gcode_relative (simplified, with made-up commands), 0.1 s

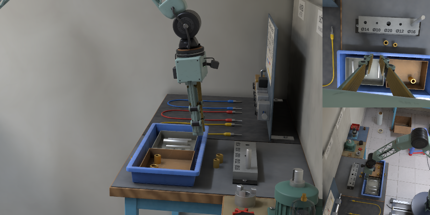R 895 14 104, 13 2 -99, -11 -99 -4, 27. Camera 974 -1686 609, -11 96 -25, 99 12 1

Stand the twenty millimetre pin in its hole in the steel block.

G91 G1 X-7.9 Y11.6 Z-0.5 A0.6 B3.8 C0.4 S26.8
